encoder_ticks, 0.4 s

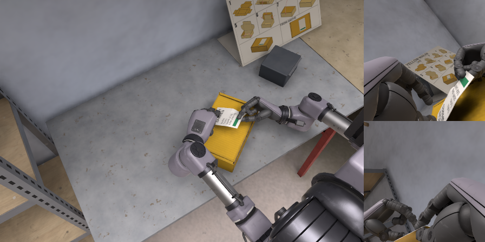R joints -14 3 100 116 -48 -51, 411 -40 119, 24 96 -12, 82 -13 55, 0, tips 14 44 123, 21 52 124, 5 45 63, -12 43 56, -28 41 51. L joints -1 -6 111 63 -72 -64, 464 29 123, 30 -59 -76, -34 67 -66, 6, tips 15 -31 124, 22 -61 125, 5 -44 74, -11 -40 66, -27 -38 60. Torso joints 519. Base. Camera 79 390 1028, 43 -26 -86, -63 -77 -8
1886,2086,3187,3371,1504,1470,0,14,44,123,21,52,124,5,45,63,-12,43,56,-28,41,51,2037,1985,3313,2769,1230,1320,6,15,-31,124,22,-61,125,5,-44,74,-11,-40,66,-27,-38,60,519,0,0,2048

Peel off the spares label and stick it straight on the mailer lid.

1883,2085,3195,3358,1509,1485,0,19,53,120,20,42,120,5,45,63,-12,43,56,-28,41,51,2070,1954,3253,2784,1223,1275,6,14,-32,124,22,-61,125,5,-44,74,-11,-39,66,-27,-38,60,519,0,0,2048
